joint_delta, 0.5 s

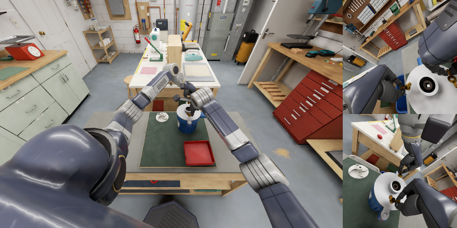R joints -20 66 -48 59 22 -79 40, 560 181 210, 0 0 -100, 93 36 0, 0, tips 16 41 124, 17 55 126, 6 45 62, -10 43 56, -22 42 51. L joints 35 70 -52 52 71 -74 -37, 665 257 209, 0 0 -100, -75 66 0, 0, tips 15 -38 124, 16 -52 126, 6 -45 63, -10 -43 56, -22 -42 51. Torso joints 625. Base. Head 31 46. Camera 104 44 687, 59 36 -72, 52 -85 0

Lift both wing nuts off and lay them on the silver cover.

R502485496502492512503500t502511496i501488495m500500500r500500500l500500500 L500487499496495510491501t502488496i502513495m500500500r500501500l501500500 B500500500
